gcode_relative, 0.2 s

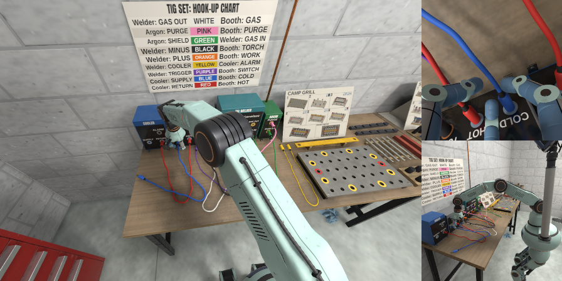R 616 294 82, 17 1 -99, 83 54 14, 26, tips 0 -21 146, 18 10 146, -19 11 147. Base. Head -8 46. Camera 52 199 685, 69 -10 -72, -14 -99 0

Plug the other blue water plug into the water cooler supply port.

G91 G1 X-17.5 Y10.2 Z15.6 A0.1 B0.3 C1.0 S26.2
